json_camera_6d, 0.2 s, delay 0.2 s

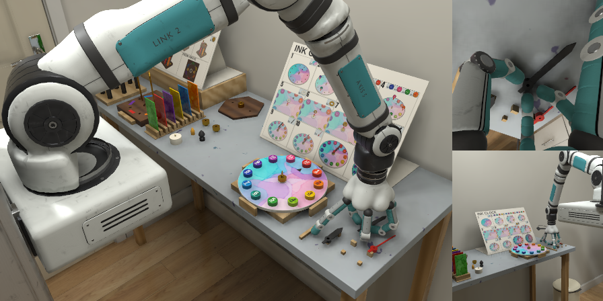R 312 178 988, 7 83 55, 36 49 -79, 25, tips 0 -21 133, 106 -35 135, 12 16 133, -12 17 133, -105 -34 135. Base. Camera 721, -7 -83 -55
{"arm": {"position": [0.312, 0.178, 0.988], "rotation": [0.928, -0.255, 0.270, 0.365, 0.492, -0.790], "gripper": 0.025, "thumb": [0.000, -0.021, 0.133], "index": [0.106, -0.035, 0.135], "middle": [0.012, 0.016, 0.133], "ring": [-0.012, 0.017, 0.133], "little": [-0.105, -0.034, 0.135]}, "base": [0.000, 0.000, 0.000]}

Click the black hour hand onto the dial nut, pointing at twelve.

{"arm": {"position": [0.312, 0.173, 0.985], "rotation": [0.928, -0.257, 0.269, 0.365, 0.491, -0.791], "gripper": 0.026, "thumb": [0.000, -0.021, 0.133], "index": [0.113, -0.037, 0.128], "middle": [0.012, 0.017, 0.133], "ring": [-0.013, 0.017, 0.133], "little": [-0.112, -0.037, 0.129]}, "base": [0.000, 0.000, 0.000]}
